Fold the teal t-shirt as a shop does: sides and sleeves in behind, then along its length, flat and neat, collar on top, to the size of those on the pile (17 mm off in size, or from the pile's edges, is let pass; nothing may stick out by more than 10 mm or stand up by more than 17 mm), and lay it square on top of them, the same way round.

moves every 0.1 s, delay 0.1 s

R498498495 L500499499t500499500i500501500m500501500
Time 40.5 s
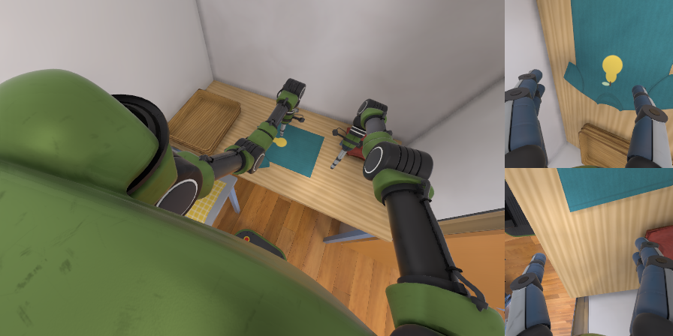C563 R607680358500600500555500583126t500425646i512574647m488574647e586593297 L551679409526588540452548427126t500575645i512426647m488426647e497632328

L499499499t500491500i500509500m500509500
L499499499501499500500t500488500i500512500m500512500
R499498496 L497499500t500489500i500511500m500511500
L496500500501497499500t500489500i500511500m500511500
L493500502501496499500t500489500i500511500m500511500
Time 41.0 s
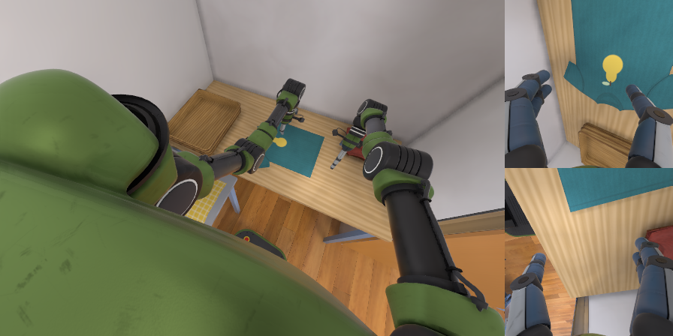C563 R607680358500600500555500583126t500425646i512574647m488574647e586593296 L551679410526588541452548427109t500564646i512438647m488438647e497632328

L491501503501494499500t500489500i500511500m500511500
L488502504502492499500t500489500i500511500m500511500
L484503505502489499500t500489500i500511500m500511500
L480504507503486498500t500489500i500511500m500511500
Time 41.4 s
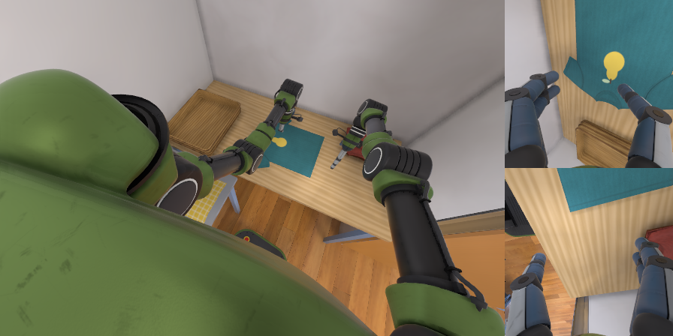C563 R607680358500600500555500583126t500425646i512574647m488574647e586594296 L548680411525587543457550424083t500551646i512450647m488450647e495633327

L477504509503484498500t500489500i500511500m500511500
L474505509503483498500t500489500i500512500m500512500
L471505508503481497500t500496499i500503499m500503499
L470505507504480497500t500488497i500510498m500510498
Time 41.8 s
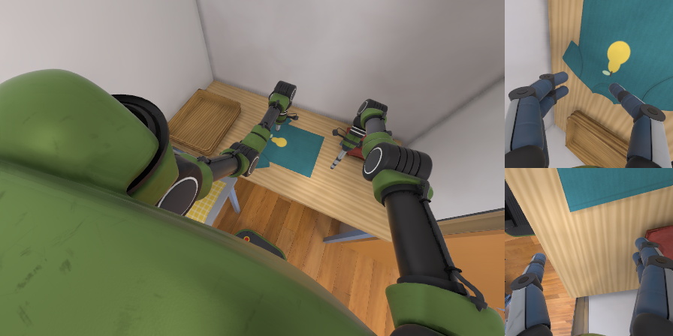C563 R607680358500600500555500583126t500425646i512574647m488574647e586594296 L540682414518585550473553420057t500537646i512464647m488464647e492636326

L469505506504479497500t500497500i500502500m500502500
L468505505503480497500t500490498i500508499m500508499
L468504504503479497500t500502501i500499501m500499501
L468504503503479496500
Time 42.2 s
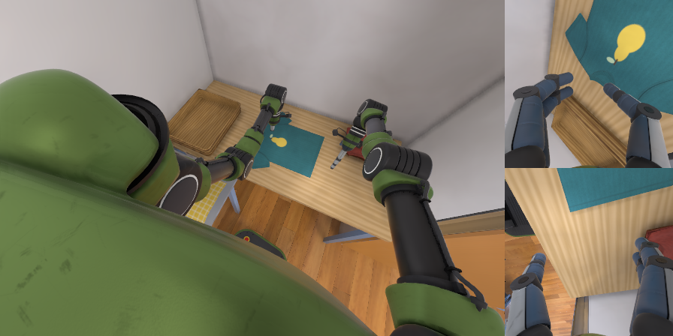C563 R607680358500600500555500583126t500425646i512574647m488574647e586594296 L529684418508582556495557418043t500530645i512470646m488470646e487639324

L469505502502479496500
L469505500502479496500i500499500m500499500
L469505499502479496500
L468505497502479496500
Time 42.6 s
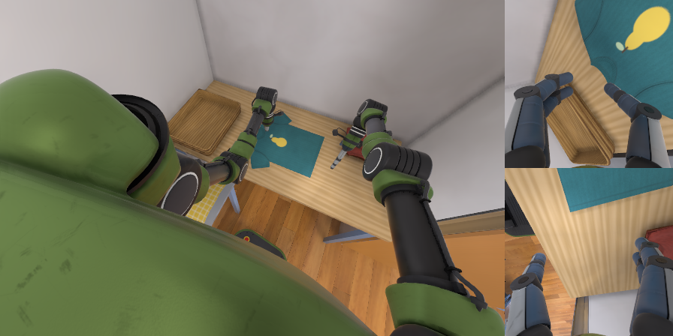C563 R607680358500600500555500583126t500425646i512574647m488574647e586594296 L517686419496581559521559422046t500532645i512469647m488469647e481643320

L468504497502479496500
L470504495501480496500
L470504494501479496500
L471505492501479495500
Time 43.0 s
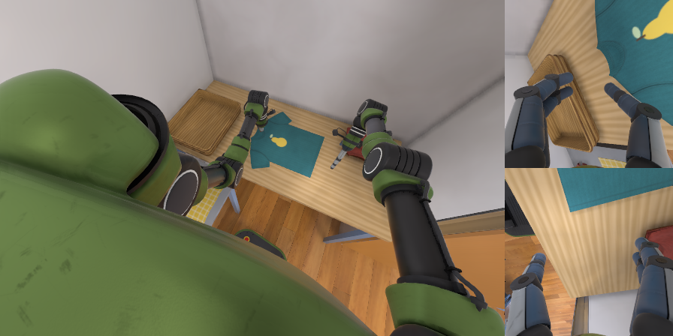C563 R607679358500600500555500583126t500425646i512574647m488574647e586594296 L507687418486580558540558430046t500532645i512469646m488469646e478645318

L471505492501479495500
L472505491501479495500
L472504490501479495500
L473504488501479495500
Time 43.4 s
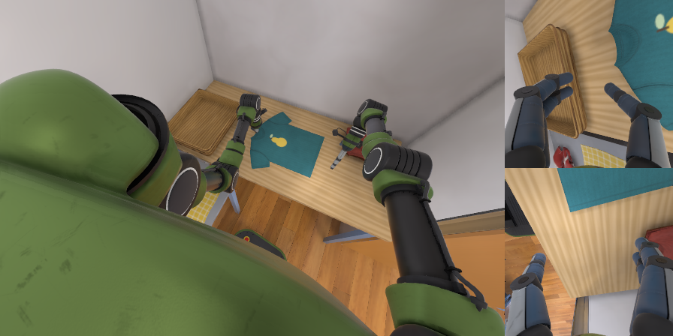C563 R607679358500600500555500583126t500425646i512574647m488574647e586594296 L496689416476581554560556443046t500532645i512469646m488469646e474648314

L473504487500479494500
L474504487500479494500
L475505486500479494500
R499498496 L477505485500480494500
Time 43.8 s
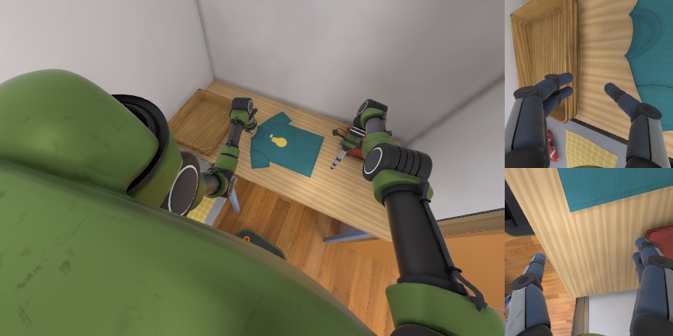C563 R607679358500600500555500583126t500425646i512574647m488574647e586594296 L487691412469583547576551461046t500532645i512469646m488469646e470650309

L478505484500480494500
L479503484500480493500
L480504483500479493500
L480503483499479493500
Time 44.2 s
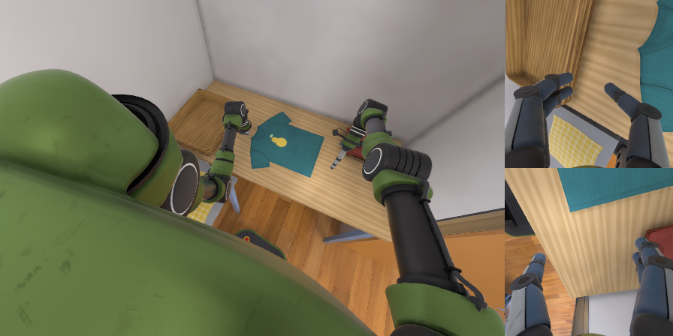C563 R607679358500600500555500583126t500425646i512574647m488574647e587594296 L479693407465585539587545481046t500532645i512469646m488469646e467652305

L481504483499479493500
L483503482499480493500
L485503482499480492500
L485503482499480492500
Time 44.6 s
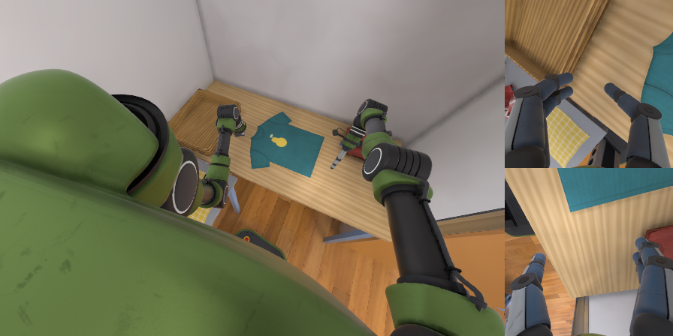C563 R607679358500600500555500583126t500425646i512574647m488574647e587594296 L472695401464589528593536503046t500532645i512469646m488469646e465654300

L486503481499480492500
L487502481500480492500
L489502481499480491500
L490501481499480491500
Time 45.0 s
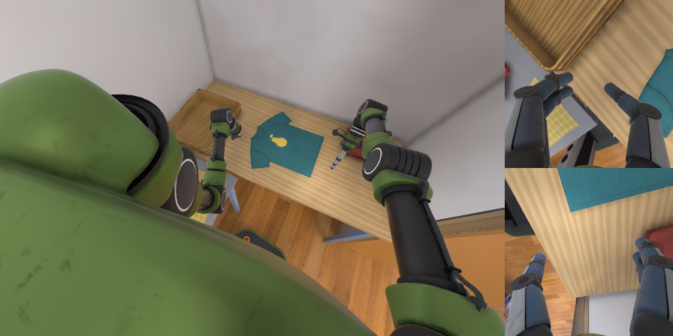C563 R607679358500600500555500583126t500425646i512574647m488574647e587594296 L467696395467593519593527526046t500532645i512469646m488469646e463655295

L491501481499480491500
L492500482499481491500
L493500482499481490500
L494500482499481490500
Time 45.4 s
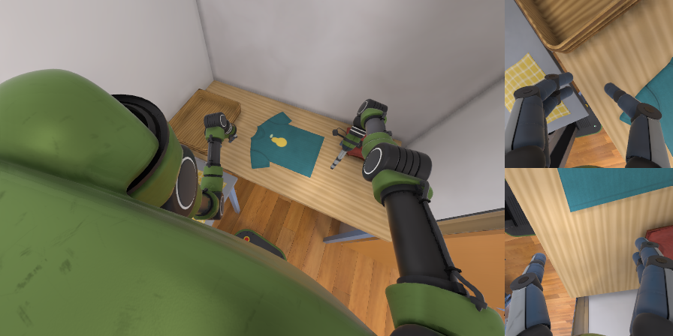C563 R607679358500600500555500583126t500425646i512574647m488574647e587594296 L464697389475596511586518547046t500532645i512469646m488469646e462656289

L495499483499481490500
L496499483499482490500
L496498485499483490500
L498498486499484491500
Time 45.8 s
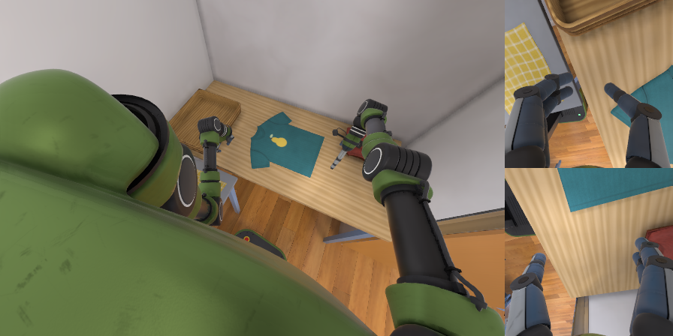C563 R607679358500600500555500583126t500425646i512574647m488574647e587594297 L462697383485599505575508566046t500532645i512469646m488469646e461657284

L498497488499486492500
L499497489499488493500
L499498491500490494500
L500497494500493496500
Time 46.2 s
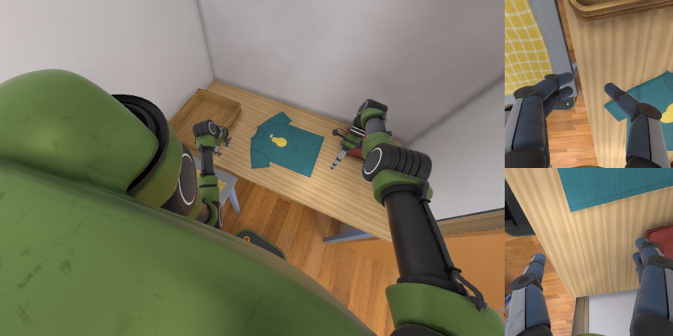C563 R607679358500600500555500583126t500425646i512574647m488574647e587594297 L462697379495600501563502578046t500532645i512469646m488469646e461657280

L500498495500495497500
L500498496499497498500
L500499497499498499500
hold
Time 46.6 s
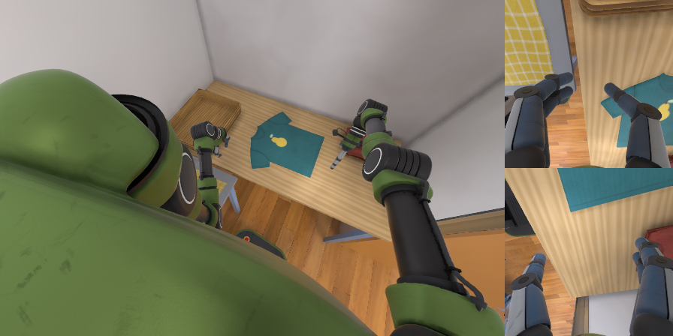C563 R607679358500600500555500583126t500425646i512574647m488574647e587594297 L462696378500600501557500582046t500532645i512469646m488469646e462657278

L500499498500499500500
hold
hold
hold
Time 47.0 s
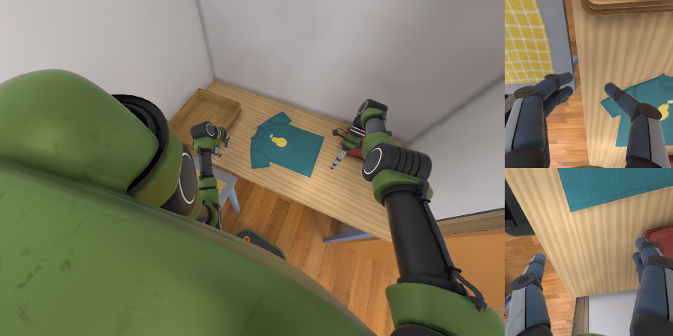C563 R607679358500600500555500583126t500425646i512574647m488574647e587594297 L462696377500600500556500583046t500532645i512469646m488469646e462657278

hold
hold
L500499498
hold
hold
L501498498
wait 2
L500499499
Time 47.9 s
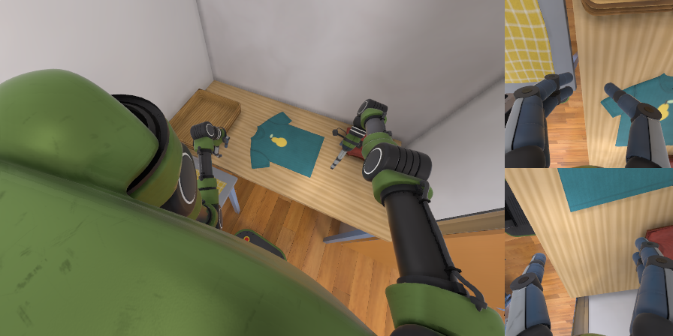C563 R607679358500600500555500583126t500425646i512574647m488574647e587594297 L462696377500600500556500583046t500532645i512469646m488469646e462657278

R499499497
R497501499502498500500
R493504503504494501500
R488508508507489501500
R482512512510485502500e488519498
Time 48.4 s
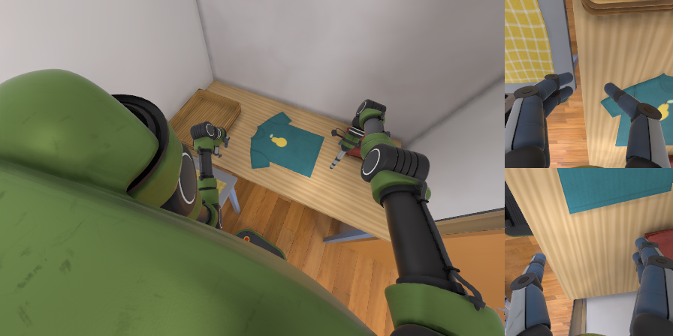C563 R605681360499600504550497586126t500425646i512574647m488574647e585595297 L462696377500600500556500583046t500532645i512469646m488469646e462657278

R476516516512480502500e484525495
R470519518514475503500e481529491
R463520519516470503500e477533490
R457521518518465503500
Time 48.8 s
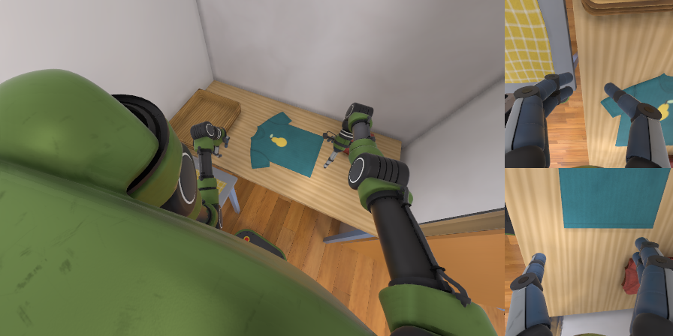C563 R597686366494599516529486595126t500425646i512574647m488574647e581602295 L462696377500600500556500583046t500532645i512469646m488469646e462657278

R451521515519461503500
R447521510519457502500
R443519503518453501500
R440518494517450499500
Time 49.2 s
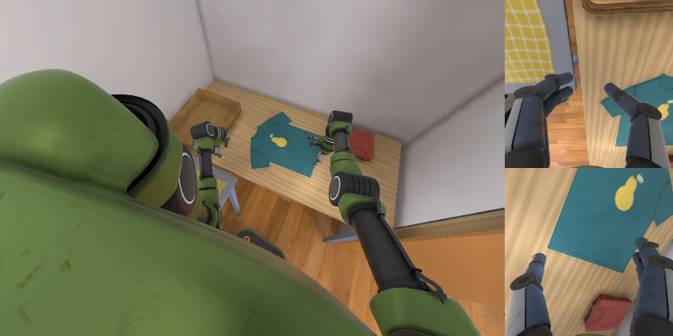C563 R580694372479593531484466593126t500425646i512574647m488574647e572617289 L462696377500600500556500583046t500532645i512469646m488469646e462657278

R439516485516447498500
R441515476515445496500
R445512468513444494500
R451510461512444491500
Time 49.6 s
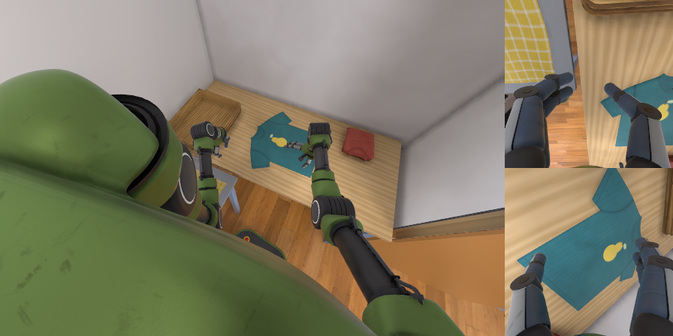C563 R558700368462588529433453557126t500425646i512574647m488574647e561632277 L462696377500600500556500583046t500532645i512469646m488469646e462657278

R457508455510444489500
R465506451509446487500
R473502450507448486500
R481499451506451484500
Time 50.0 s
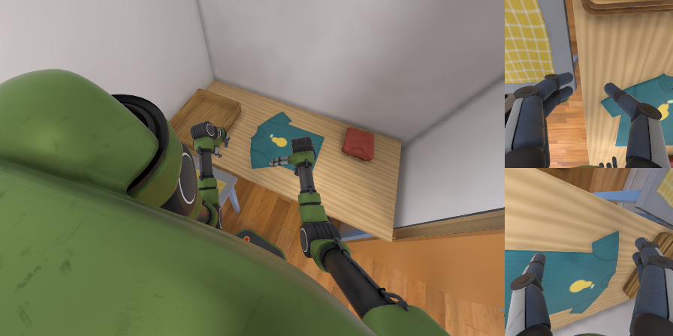C563 R544703352461591512408461496126t500425646i512574647m488574647e553645260 L462696377500600500556500583046t500532645i512469646m488469646e462657278

R488496453505455483500
R494494456505459483500
R499491460504464483500
R502489466503468484500
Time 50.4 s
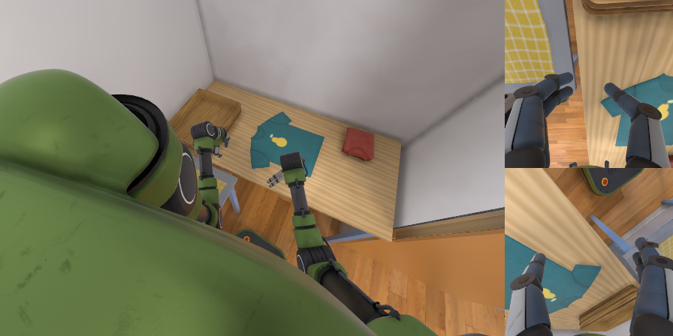C563 R540701337477597501418481445126t500425646i512574647m488574647e551652243 L462696377500600500556500583046t500532645i512469646m488469646e462657278

R504489471503473485500
R504489476502478487500
R504491481502483490500
R503493487501488493500
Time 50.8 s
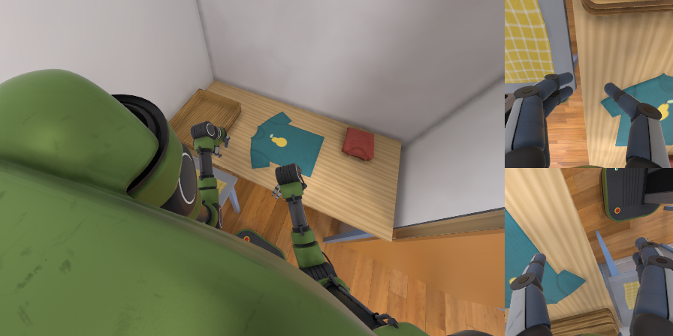C563 R541698327495600499438496422126t500425646i512574647m488574647e551656231 L462696378500600500556500583046t500532645i512469646m488469646e462657278

R503496492501493496500
hold
hold
hold
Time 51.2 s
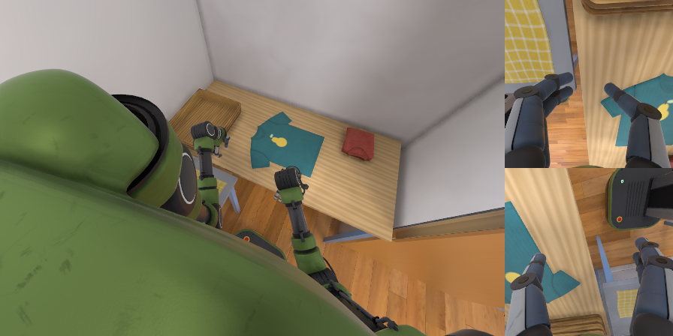C563 R542696325500600500445500417126t500425646i512574647m488574647e551656227 L462696378500600500556500583046t500532645i512469646m488469646e462657278

hold
R500499498
hold
R500498497
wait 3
B501499500
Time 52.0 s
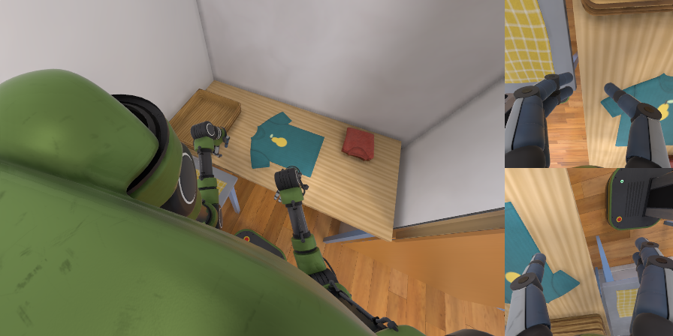C563 R542696324500600500445500417126t500425646i512574647m488574647e552656227 L462696377500600500556500583046t500532645i512469646m488469646e462657278

B507497502
R501500499 B516492505
B527487508
B536483511
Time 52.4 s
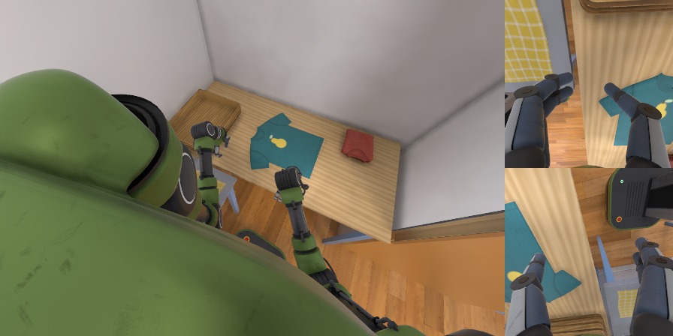C563 R543696325500600500445500417126t500425646i512574647m488574647e554656228 L463696378500600501556499583046t500532645i512469646m488469646e464657280

B544479513
B551476515
B556473517
B558472518
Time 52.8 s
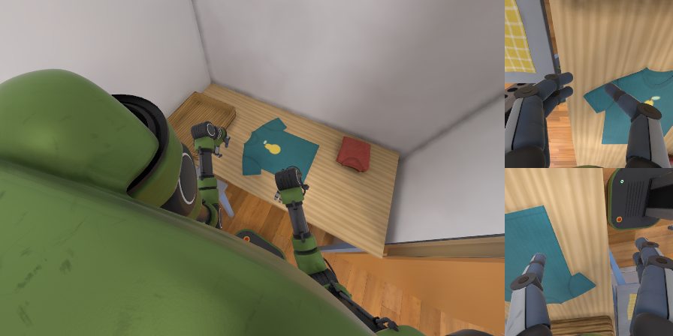C563 R543696324500600500445500417126t500425646i512574647m488574647e549656225 L462696378500600500556500583046t500532645i512469646m488469646e460657277

B559472517
B558473517
R499499498500500499500 B554475516
R499499498 B549477515
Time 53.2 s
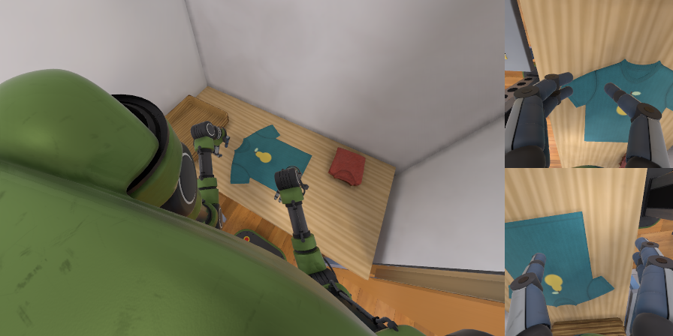C563 R542696324500600500445500417126t500425646i512574647m488574647e551656226 L462696377500600500556500583046t500532645i512469646m488469646e461657278

B543480513
B535483511
B525487508
B515492504
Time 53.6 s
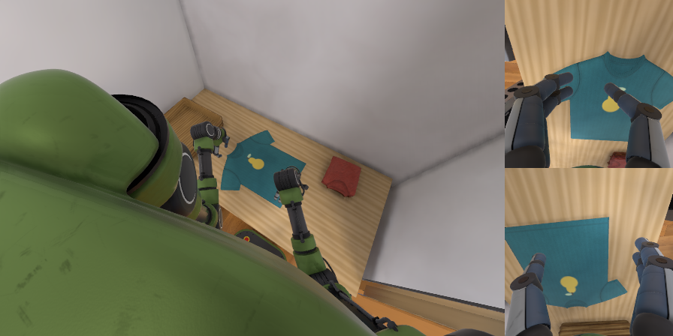C563 R541696323500600500445500417126t500425646i512574647m488574647e549656225 L461696377500600500556500583046t500532645i512469646m488469646e459657277

hold
hold
hold
hold
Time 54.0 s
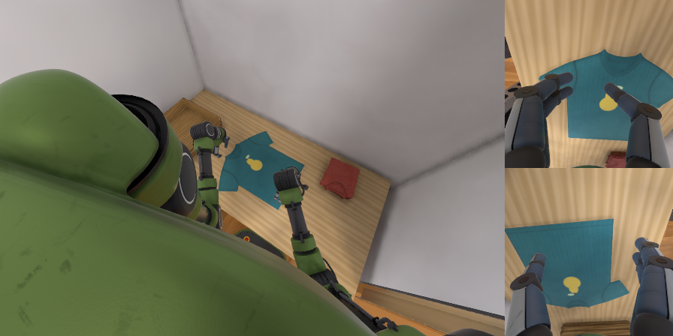C563 R542696324500600500445500417126t500425646i512574647m488574647e551656226 L462696377500600500556500583046t500532645i512469646m488469646e462657278

hold
hold
hold
hold
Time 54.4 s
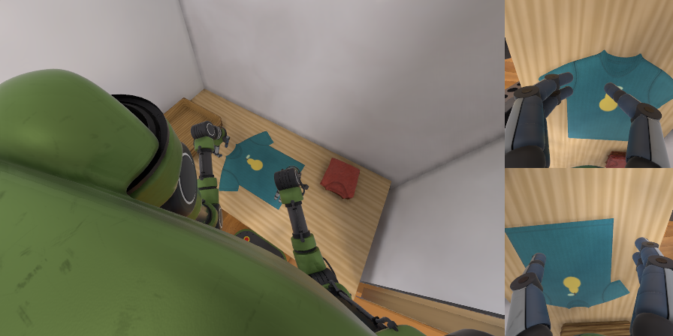C563 R542696324500600500445500417126t500425646i512574647m488574647e551656227 L462696378500600500556500583046t500532645i512469646m488469646e462657278

hold
hold
hold
hold
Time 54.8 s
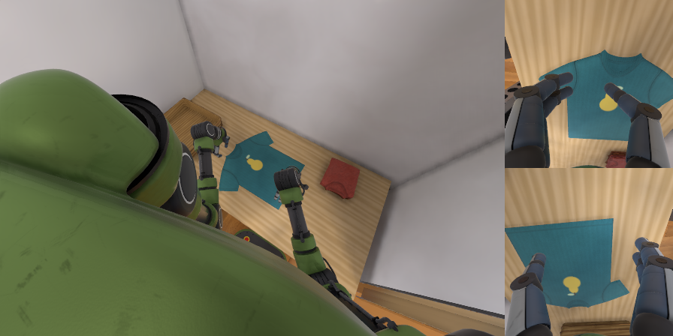C563 R542696324500600500445500417126t500425646i512574647m488574647e552656227 L462696378500600500556500583046t500532645i512469646m488469646e462657279

hold
R500502499 L500502499
R500509498e500509500 L500509498e500509500
R500518498e500518500 L500518498e500518500
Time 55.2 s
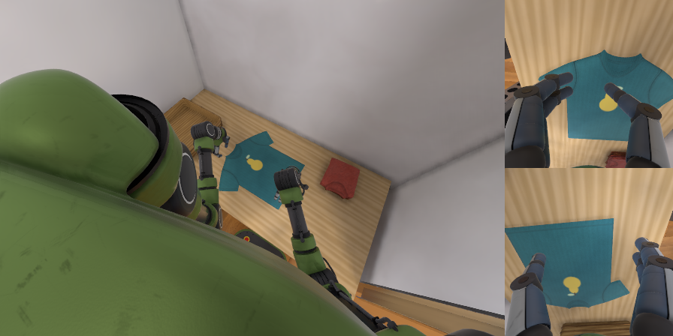C563 R542697324500600500445500417126t500425646i512574647m488574647e551656227 L462696378500600500556500583046t500532645i512469646m488469646e462657278

R500527498e500525499 L500526498e500525500
R500529499e500526500 L500528499e500526500
R500528499e500526500 L501528499e500526500
R500526499e500526500 L501526499e500526500
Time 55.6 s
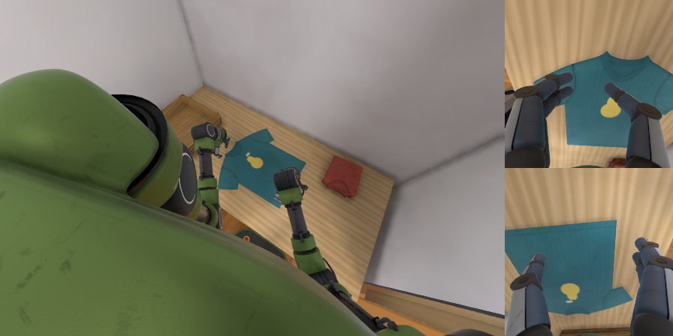C563 R542698324500600500445500417126t500425646i512574647m488574647e552655227 L462697377500600500556500583046t500532645i512469646m488469646e462656278

R500525499e500526500 L500525499e500526500
R501523499e500526500 L500522499e500526501
R501517499e500524501 L500517499e500524502
R501509499
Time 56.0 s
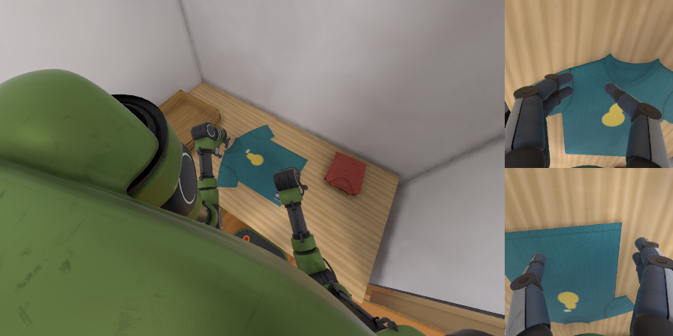C563 R542697324500600500445500417126t500425646i512574647m488574647e552655227 L462697377500600500556500583046t500532645i512469646m488469646e462656278

hold
hold
R500500498
hold
hold
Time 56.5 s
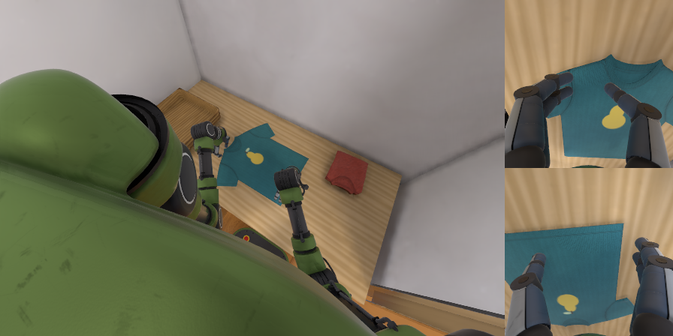C563 R542696324500600500445500417126t500425646i512574647m488574647e551656227 L462696378500600500556500583046t500532645i512469646m488469646e462657279

Rt500506500i500494500m500494500
R500500499t500512500i500488500m500488500
Rt500511500i500489500m500489500
Rt500511499i500490499m500490499
Rt500511500i500489500m500489500
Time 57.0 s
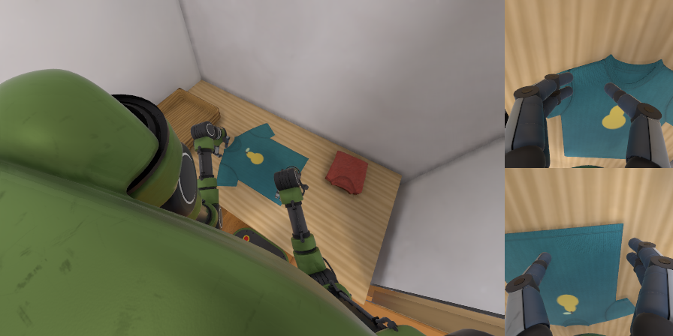C563 R542696324500600500445500417110t500435646i512563647m488563647e551656227 L462696378500600500556500583046t500532645i512469646m488469646e462657278

Rt500511500i500489500m500489500
Rt500512500i500488500m500488500
Rt500511500i500489500m500489500
Rt500511500i500489500m500489500
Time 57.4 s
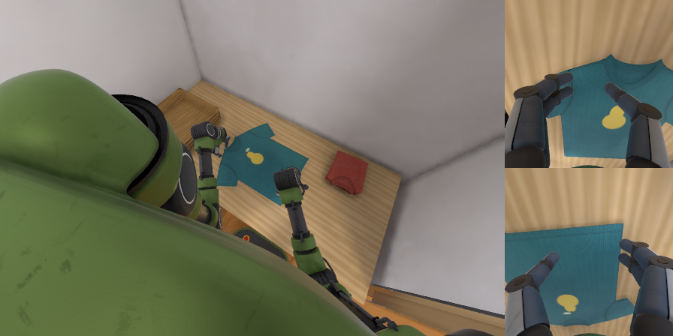C563 R542696324500600500445500417085t500449646i512550647m488550647e551656227 L462696378500600500556500583046t500532645i512469646m488469646e462657278

Rt500512500i500488500m500488500
Rt500512500i500488500m500488500
Rt500504500i500497500m500497500
Rt500501500i500499500m500499500
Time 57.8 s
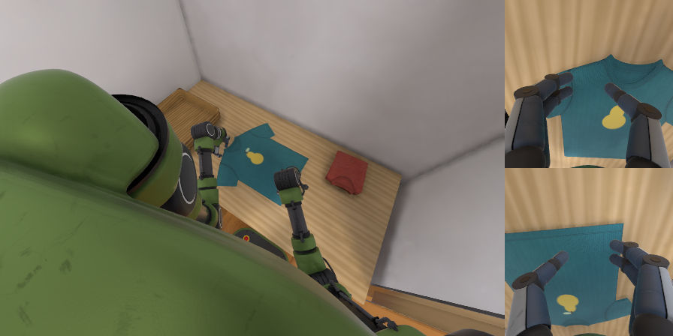C563 R542696324500600500445500417057t500463646i512536647m488536647e551656227 L462696378500600500556500583046t500532645i512469646m488469646e462657278

Rt500504499i500497499m500497499
Rt500513497i500490498m500490498
Rt500503500i500496500m500496500
hold
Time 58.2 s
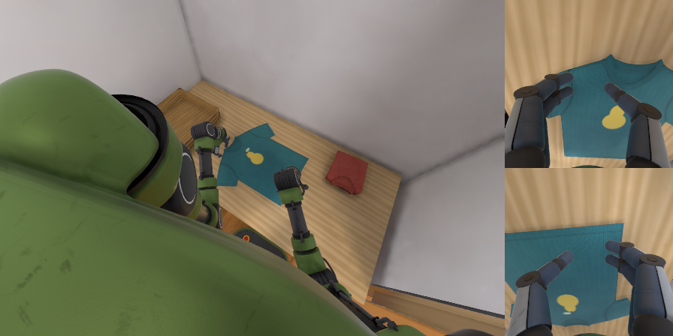C563 R542696324500600500445500417041t500472644i512530646m488530646e551656227 L462696378500600500556500583046t500532645i512469646m488469646e462657278

hold
L500500498
R500501499 L501501498
R500502499 L501502498
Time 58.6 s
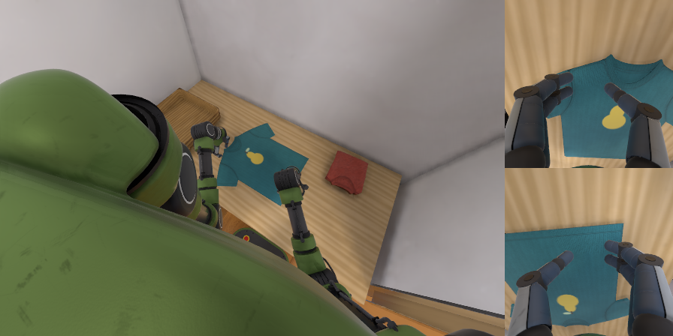C563 R542696324500600500445500417045t500468646i512531647m488531647e551656227 L462696377500600500556500583046t500532645i512469646m488469646e462657278

R501504499 L501503499
R501505498 L501505499
R501506498 L502506498
R501507498 L502507498
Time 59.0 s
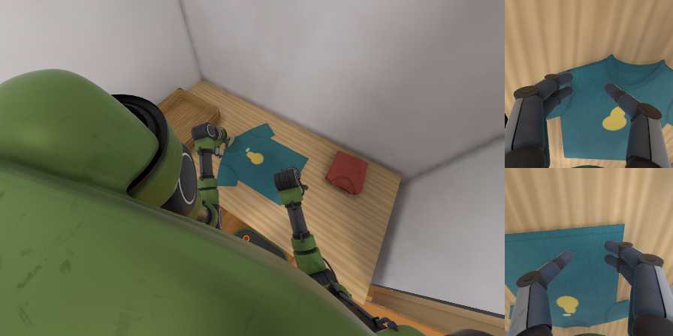C563 R542698324500600500445500417046t500468646i512531647m488531647e552656227 L462698377500600500556500583046t500532645i512469646m488469646e462657278

R501507499 L502507498
R501507499 L502507498
R500507499 L502506498
R500507499 L502506498
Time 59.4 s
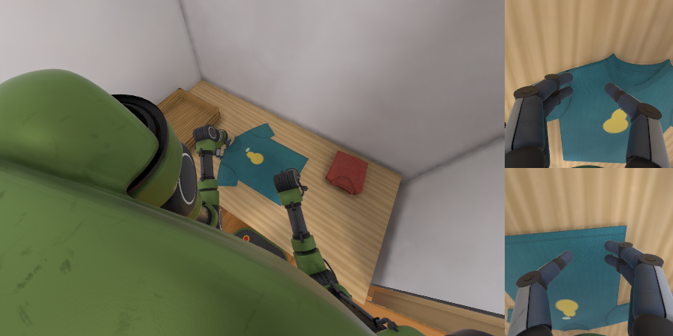C563 R543701324500600500445500417046t500468646i512531647m488531647e552656226 L463700377500600500556500583046t500532645i512469646m488469646e462657277

R500507499 L502507498
R501507498 L502507498
R501507498 L502507498
R501507498 L502507498
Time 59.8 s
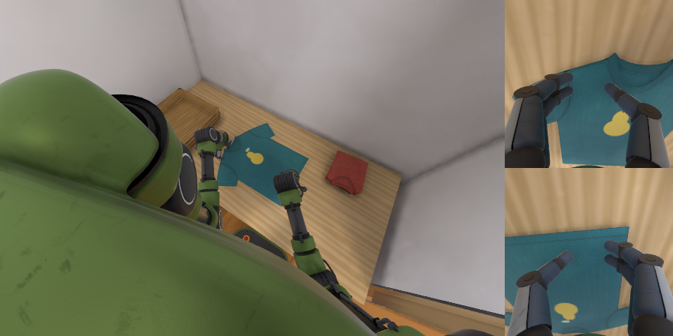C563 R543703324500600500445500417046t500468646i512531647m488531647e552656226 L464703377500600500556500583046t500532645i512469646m488469646e462657277

R501507499 L502507498
R501507499 L502507498
R501507499 L502507498
R501507499 L502507498
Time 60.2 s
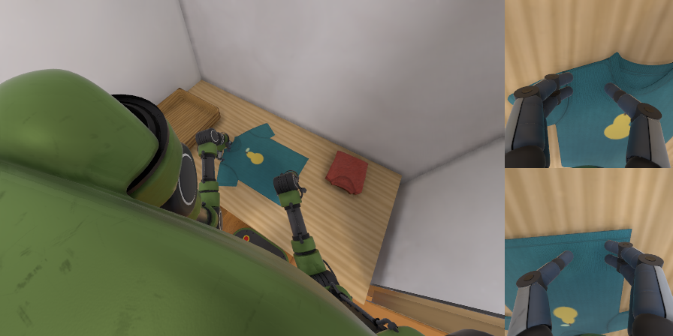C563 R543706324500600500445500417046t500468646i512531647m488531647e552656225 L464706377500600500556500583046t500532645i512469646m488469646e462657276

R501507499 L502507498
R501507499 L502507498
R500507499 L502506499
R500506499 L502505499
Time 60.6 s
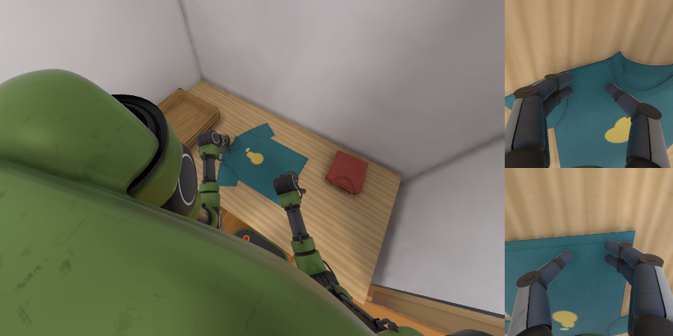C563 R543709324500600500445500417046t500468646i512531647m488531647e552656225 L465709376500600500556500583046t500532645i512469646m488469646e462657275

R500504499 L502504499
R501503499
L501502498
hold
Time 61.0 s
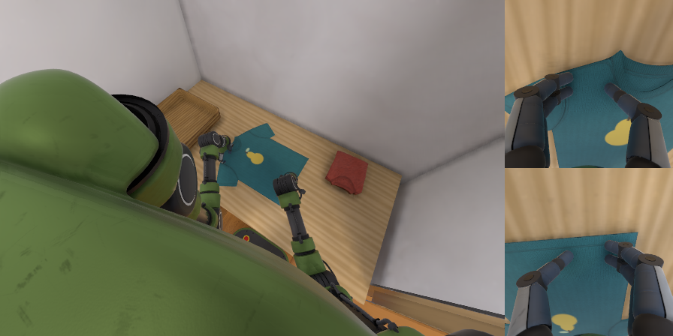C563 R543710324500600500445500417046t500468646i512531647m488531647e552656225 L465710376500600500556500583046t500532645i512469646m488469646e462657275

R500500499
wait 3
R500500499 L500500499
R500501499 L500501499
R500503499 L500502499
